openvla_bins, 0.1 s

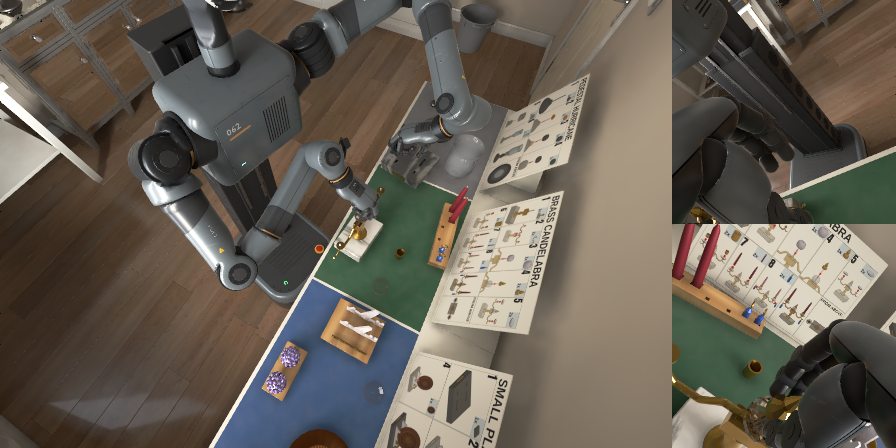R 77 -43 917, 3 44 90, 85 46 -25, 19, tips 16 28 123, 25 63 125, 6 64 124, -13 41 58. L 210 -209 921, 0 44 90, 96 26 -12, 45, tips 17 -16 124, 26 -77 125, 6 -78 125, -13 -40 67. Base. Camera 996, 0 -45 -89

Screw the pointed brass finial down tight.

128 128 128 128 128 128 11 128 128 128 128 128 128 128 128 128 128 128 128 128 128 128 128 128 128 122 128 128 128 128 128 128 128 128 128 128 128 128 128 128 128
